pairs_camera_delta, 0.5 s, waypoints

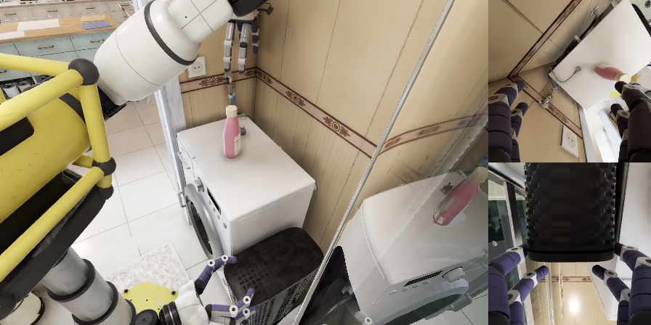R -17 444 946, 87 -26 42, -49 -59 64, 182, tips 29 -101 234, 29 107 234, -29 68 235, -29 -65 234. L -7 -448 1068, -2 74 67, -26 64 -72, 202, tips 29 117 235, 29 -117 234, -29 -117 234, -29 117 234. Camera 1592, 2 -74 -67

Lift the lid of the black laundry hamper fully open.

R: position x=+12 y=-39 z=-50 rotation rx=+2.5 ry=+2.9 rz=-3.4 grip=-15 thumb thumb_x=+0 thumb_y=+13 thumb_z=+2 index index_x=+0 index_y=-19 index_z=+3 middle middle_x=+0 middle_y=+0 middle_z=+0 ring ring_x=+0 ring_y=+0 ring_z=+0 | L: position x=+0 y=+0 z=+0
